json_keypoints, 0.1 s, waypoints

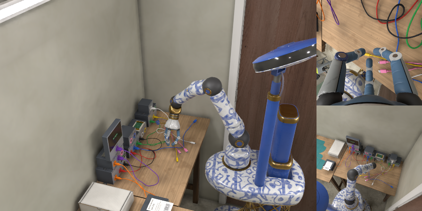R 453 -46 942, 10 43 -90, -21 -87 -45, 23, tips 0 -19 147, 17 10 147, -17 10 147. Base. Camera 140 1453 2189, 20 -82 -54, -98 -21 -4
{"arm": {"points": [440.7, -98.6, 1049.6, 457.2, -27.9, 951.7, 448.2, -65.1, 932.6], "thumb": [0.0, -19.1, 146.8], "index": [17.1, 9.7, 147.1], "middle": [-16.6, 9.9, 147.2]}, "base": [0.0, 0.0, 0.000]}

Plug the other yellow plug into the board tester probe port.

{"arm": {"points": [430.6, -122.1, 1032.2, 431.1, -34.3, 947.6, 430.4, -69.1, 922.4], "thumb": [0.0, -19.0, 147.0], "index": [16.7, 9.4, 147.4], "middle": [-17.1, 10.5, 147.2]}, "base": [0.1, 0.0, 0.000]}
